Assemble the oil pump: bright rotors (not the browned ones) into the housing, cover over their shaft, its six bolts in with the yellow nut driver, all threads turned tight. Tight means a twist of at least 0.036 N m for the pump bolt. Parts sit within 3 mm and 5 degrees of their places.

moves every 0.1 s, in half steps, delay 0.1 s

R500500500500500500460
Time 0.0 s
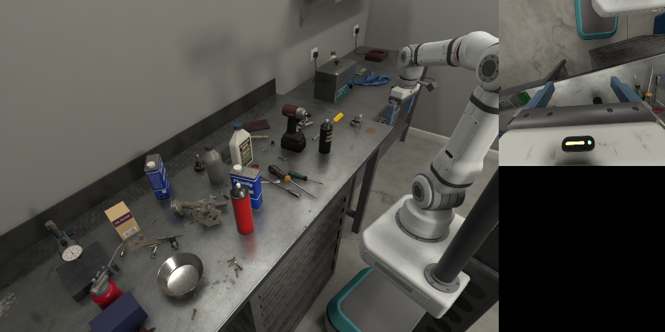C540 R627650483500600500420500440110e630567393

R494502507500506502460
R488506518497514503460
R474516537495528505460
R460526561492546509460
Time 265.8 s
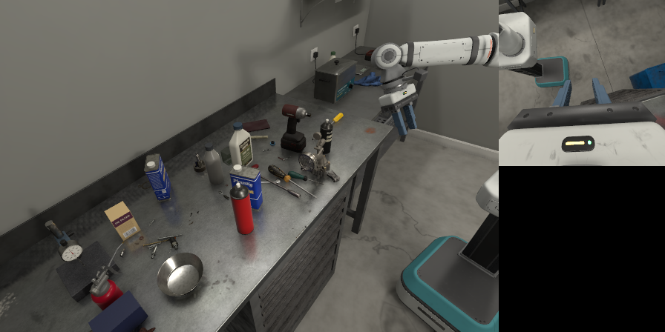C540 R609630430531584455418500443040e682586439

B515497469
R500500502 B520496460
B524496453
R500500502 B529495446
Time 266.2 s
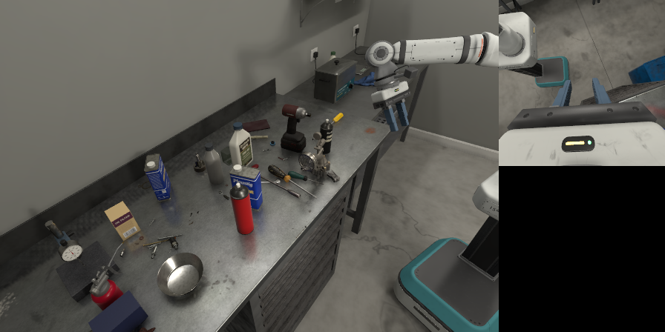C540 R604630437528584453414500449040e678586441

R498502502500502500500 B532495442
B536494434
B539493429
B542492423
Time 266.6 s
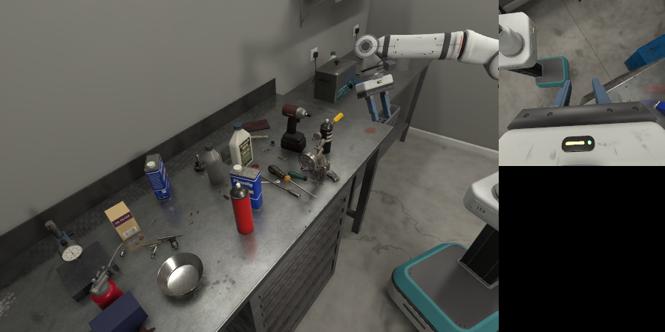C540 R596630454519584450407500464040e670585446

B544492417
B547490414
R502498500 B549488410
B551486406
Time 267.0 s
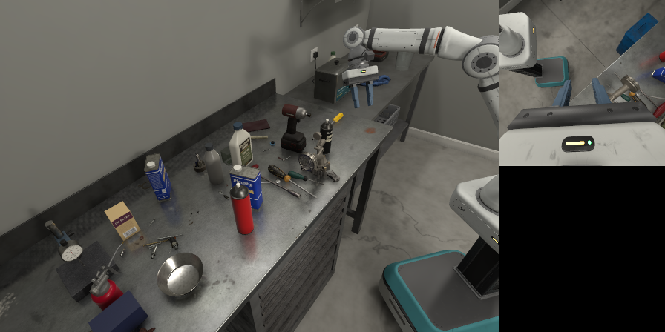C540 R589630477508584447401500485040e659585453

B550487403
B552483404
B554479409
B552481408
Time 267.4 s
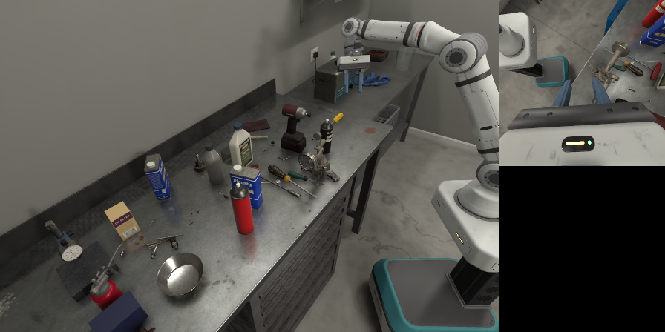C540 R587629505494584447401500510040e649585466

R505498497 B550481408
R508492493 B551476419
B547475423
B542477423
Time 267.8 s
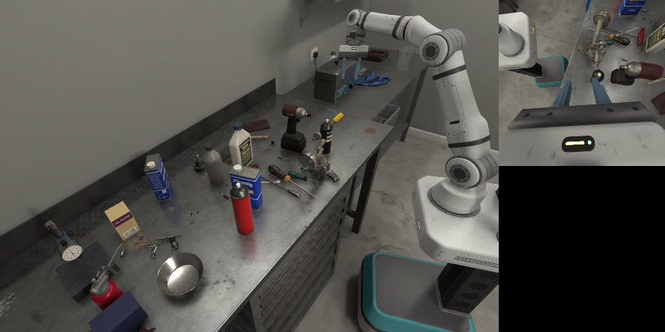C540 R591630535481584450406500535040e641585480

B541473431
B539469442
B532472442
B528470447
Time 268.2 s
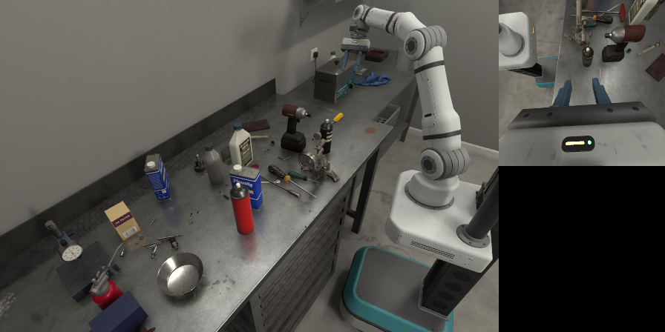C540 R598631559471584454416500554040e636586493

R501494494 B524466460
B519466465
B515466470
R502494492 B511463482
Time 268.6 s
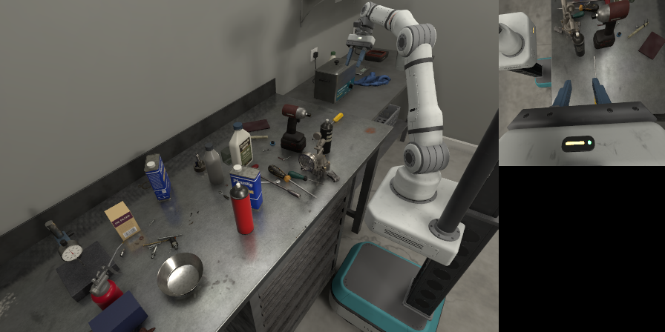C540 R607631572465584459425500566040e635586502

B507462492
B502462500
hold
R501498496
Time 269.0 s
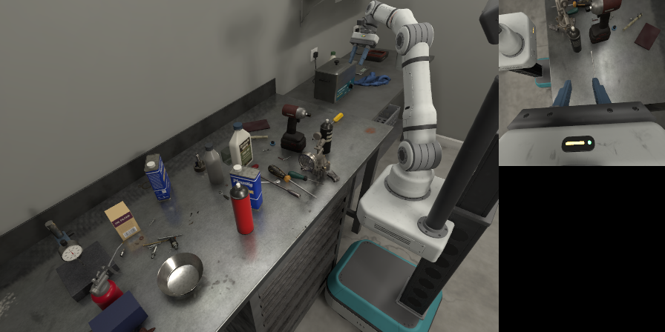C540 R610630576463584461428500569040e634586505

R500500500500498500500
hold
hold
hold
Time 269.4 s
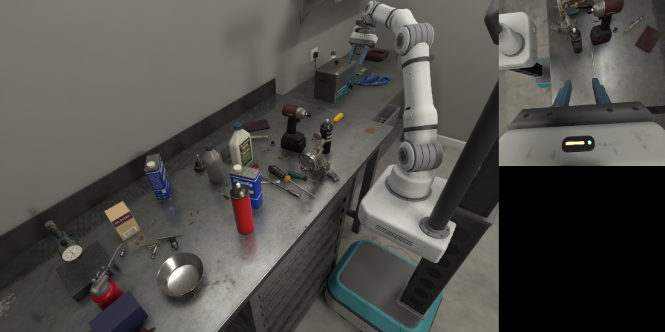C540 R609630575463584460427500568040e634586505

hold
R499512504 B500500500
R500526510
R500552518
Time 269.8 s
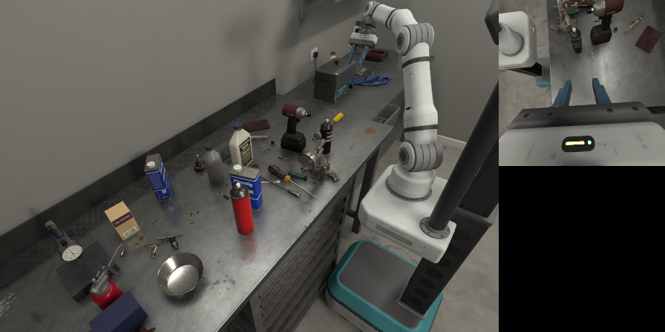C540 R609632575463584460427500568040e634586505

R499572526
R499596535
R500610541
R499620545
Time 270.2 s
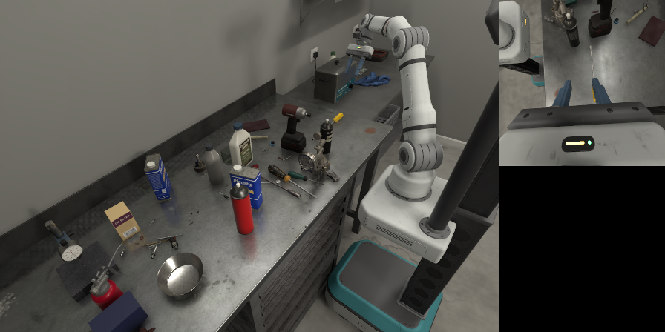C540 R609647581463584460427500568040e634590510

R499622545500498500500
R499620545
R499620543
R499620543
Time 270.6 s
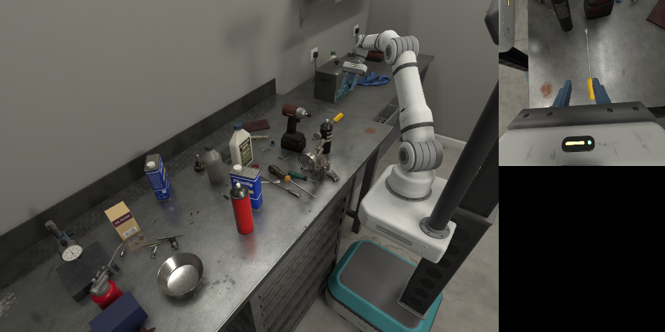C540 R609672590464584459426500567040e634600521

R497618542
R498610538
R498598530
R500576518
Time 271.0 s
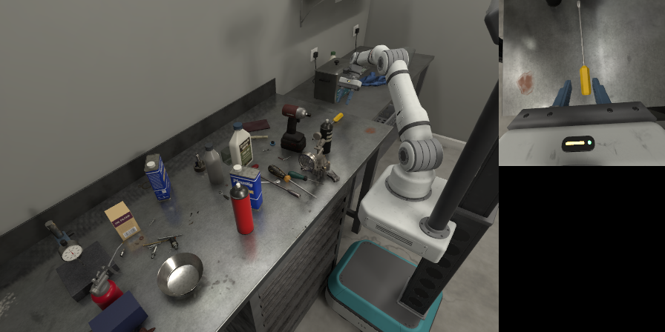C540 R609695598464584459426500567040e633615532

R500558510
R501534506
R500520502
hold
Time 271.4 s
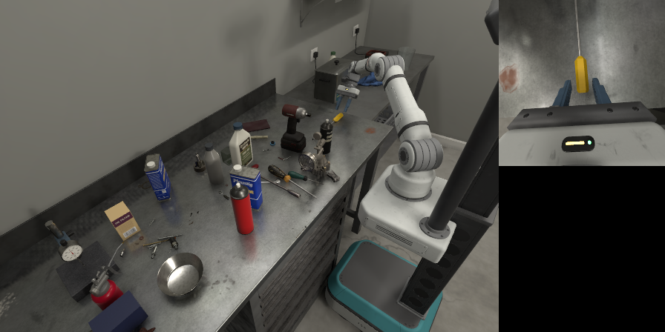C540 R609706600464584460426500567040e633623536

hold
R500500500
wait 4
R502510500
R502522500
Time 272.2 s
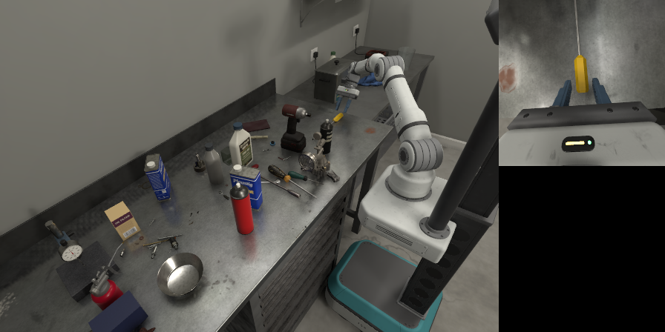C540 R609707600464584460426500567040e633623537

R502536500500498500500
R502540500
R500532500
R500520500
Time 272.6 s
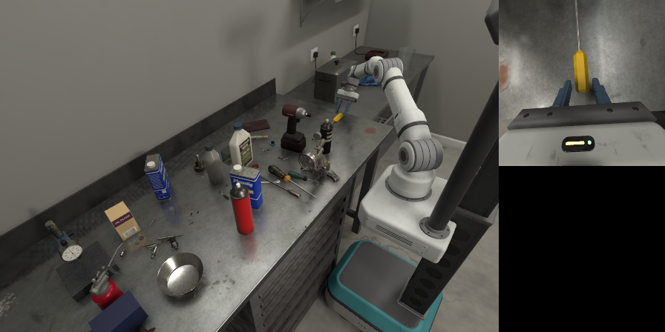C540 R609714600464584459425500566040e633627538

R500508500
hold
hold
R500500500500500500460
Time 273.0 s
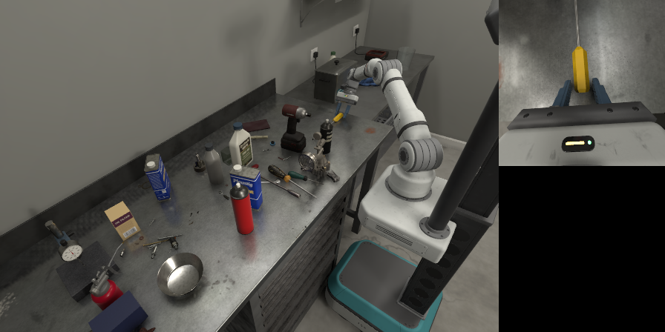C540 R609716600464584459425500567040e633628539

hold
hold
hold
hold
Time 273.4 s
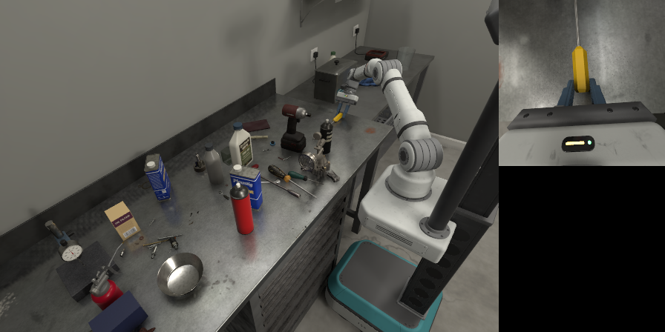C540 R609716600464584459425500567028e633628539

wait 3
R500490498
R500482498
R500464500
R500452500
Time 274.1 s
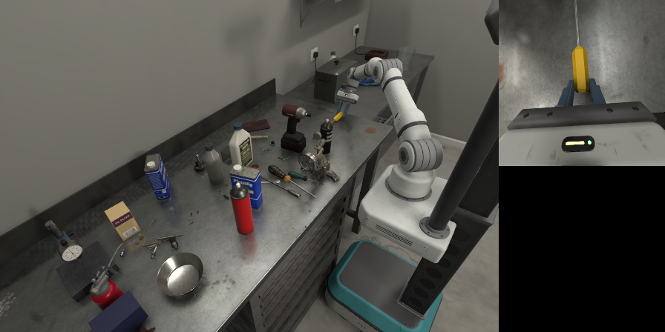C540 R609713600464584460425500567028e633627538

R500444500
R500446498
R500456500
R500472500
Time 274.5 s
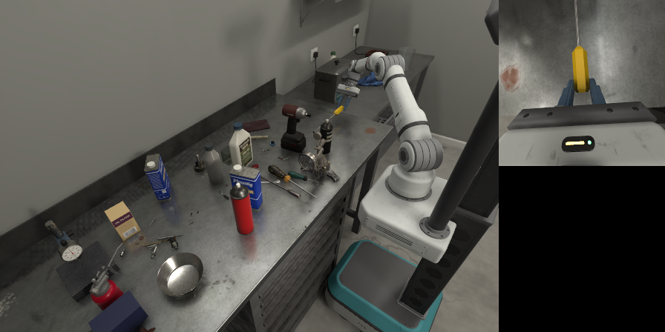C540 R609703600464584460425500567028e633622536

R500486500
hold
hold
hold
R504486499
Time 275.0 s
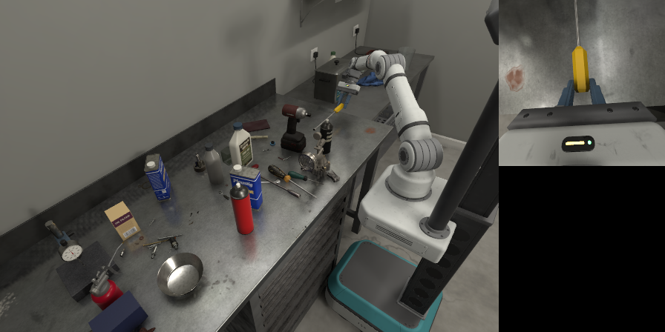C540 R609700600464584459425500567028e633621535

R511468498
R519440498502498502500
R525416497
R531388498502496502500
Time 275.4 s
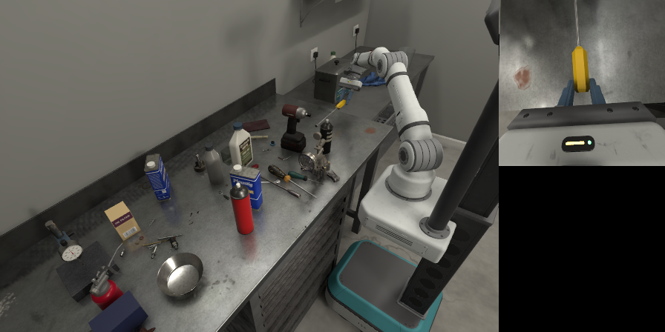C540 R611693600464584460425499566028e634618534

R534376495502496502500
R532376493503492505500
R528386485504490509500
R516408475511480515500
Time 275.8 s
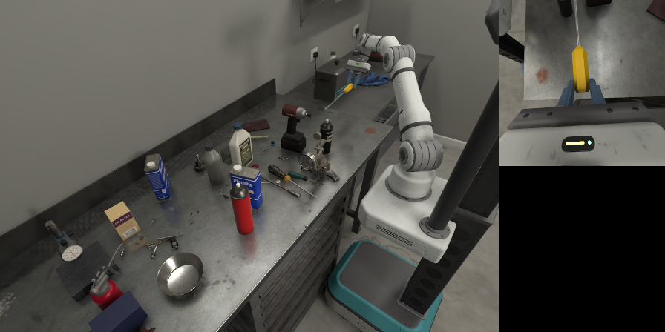C540 R619666598463584460422495562028e638610529

R504432462518472520500
R492456449527462526500
R484472441532456531500
R477480434536450534500
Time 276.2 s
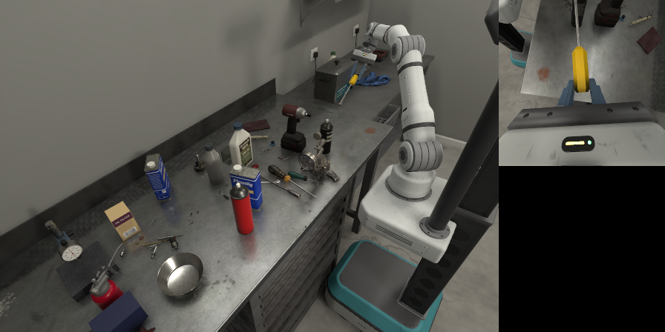C540 R617656589458584465412472538028e639596517

R476482431536448534500
R476482431537448537500
R476482431537448537500
R476482430537448537500
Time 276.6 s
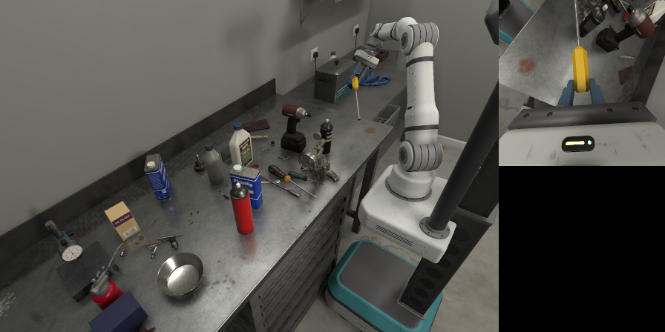C540 R613653577450581470415448501028e639586505

R474482429535448536500
R476482430535448536500
R476480430537448537500
R476480430537448537500
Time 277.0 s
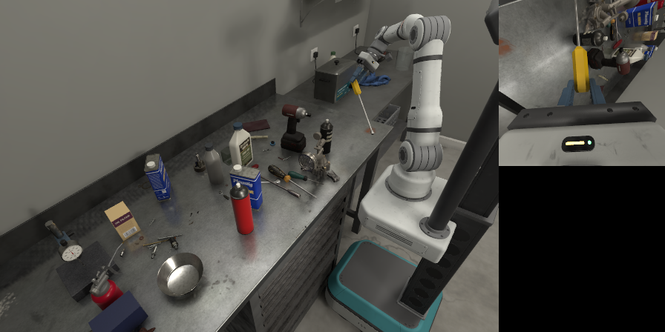C540 R608649563441576471437435458028e638578492

R477480428537448537500
R477480428536448534500
R477480428536448534500
R477480428537446537500
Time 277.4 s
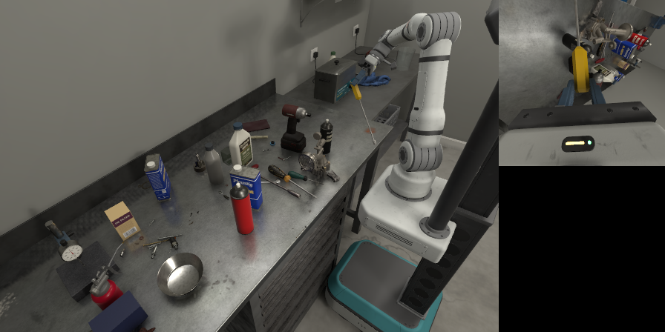C540 R602645547434567467479442422028e638572478

R478482428537446537500
R479480426537448537500
R479482426537448537500
R481482424535448536500
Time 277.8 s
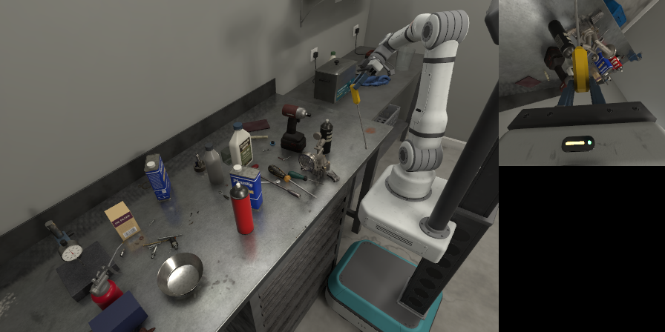C540 R598641534431561460518462409028e637570472

R485486427536450534500
R490496432531456529500
R496506440525464526500
R503518458517476518500
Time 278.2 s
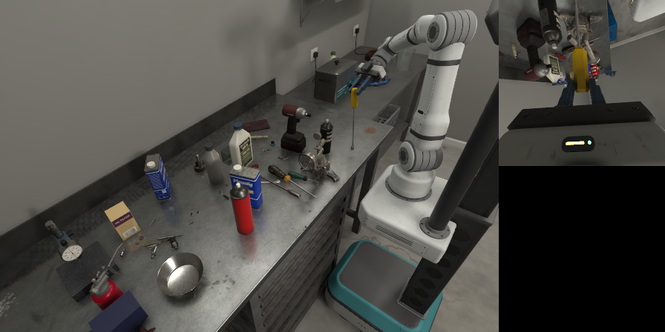C540 R595640519433556452553491415028e636568463

R508524473510488510500
R505522487505494503500
R503516495
R500508500500500500500
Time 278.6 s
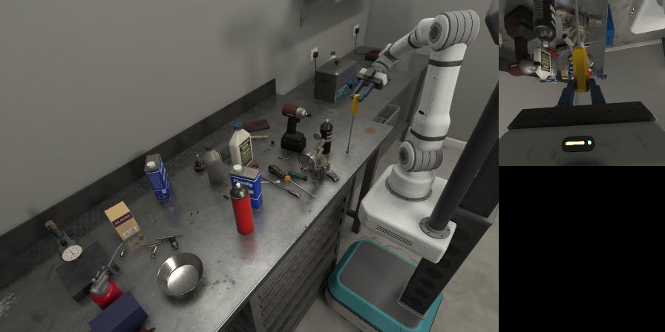C540 R596644514433555450560500420028e636568461

hold
hold
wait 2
R500502502500500500508
R500506502
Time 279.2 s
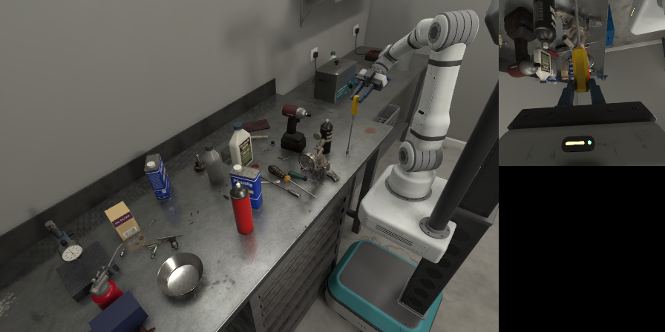C540 R596645514433555450560500420028e636568461

R500510502
R500508500502500498500
R502508500511500486508
R500508500520500474500
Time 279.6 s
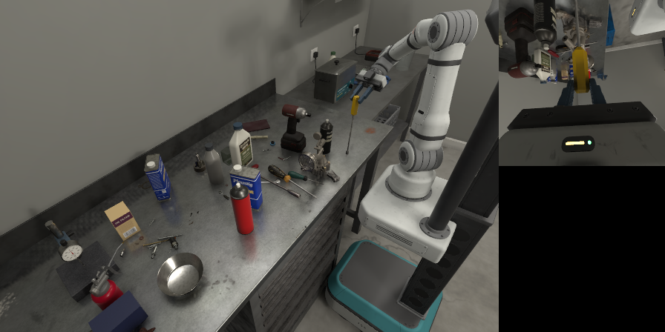C540 R596646515433555450560500420029e636568462

R500508500525500467500
R502506500525500467500
R503506503525500469500
R502504502525500469500
